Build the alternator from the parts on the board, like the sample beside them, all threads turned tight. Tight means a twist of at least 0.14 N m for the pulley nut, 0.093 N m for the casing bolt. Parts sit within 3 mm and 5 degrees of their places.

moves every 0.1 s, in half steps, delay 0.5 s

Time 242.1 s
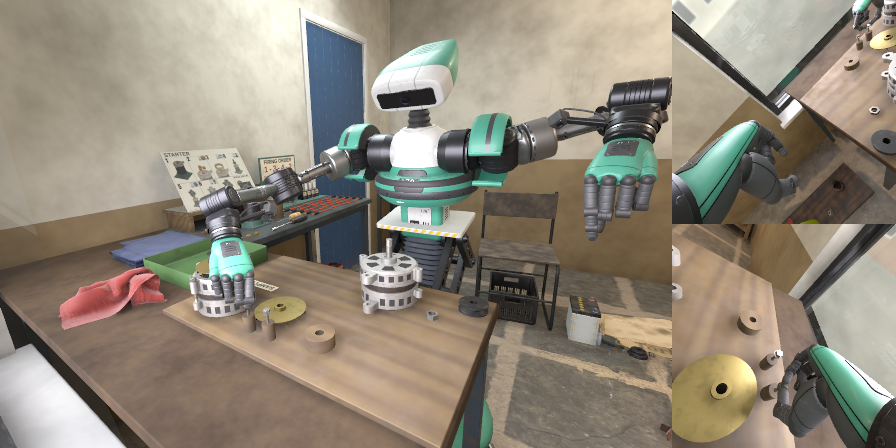C514 R450575393499600500541500409001t518535606i518558608m507543567r490540559l479539554e457530495 L597537371501600500573499568019t515477624i515429625m506456574r490460566l479461560e674490447

R529442504500484500500
R553458509500474500500t501507496m500501500r500502499l500501499
R569474512502464499500e502490495
R572480515502460499500
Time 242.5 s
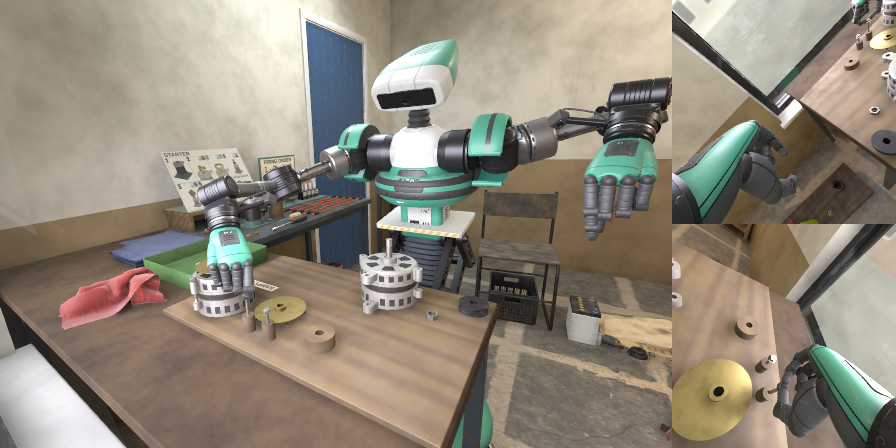C514 R450568393499600500541500409000t517535606i519557608m507544564r490541557l479540552e457528495 L597537371501600500573499568019t515477624i515429625m506456574r490460566l479461560e674490447

R574486514502460499500
R574490514502460499500
R574492514501460497500
R576492513501460497500
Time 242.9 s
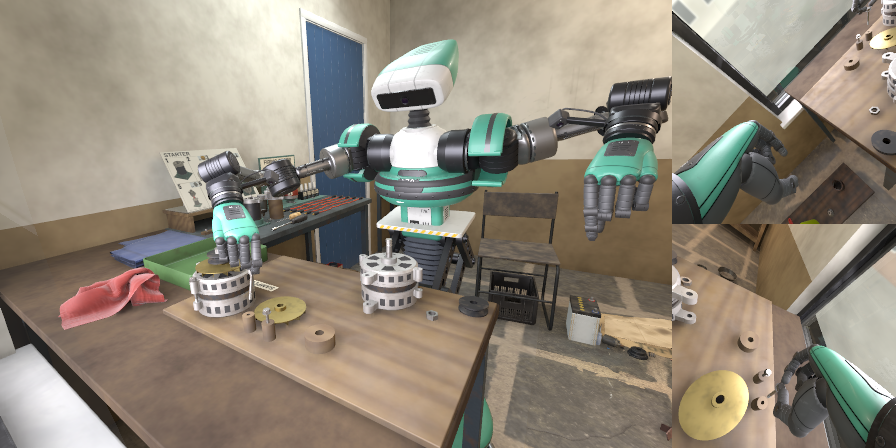C514 R455557393499600500550500413001t517535606i520557608m507545563r490542556l478541551e456524494 L597537371501600500573499568019t515477624i515429625m506456574r490460566l479461560e674490447

R574492514502460499500
R576490513500460500500
R574490514500460500500
R574490514502460499500
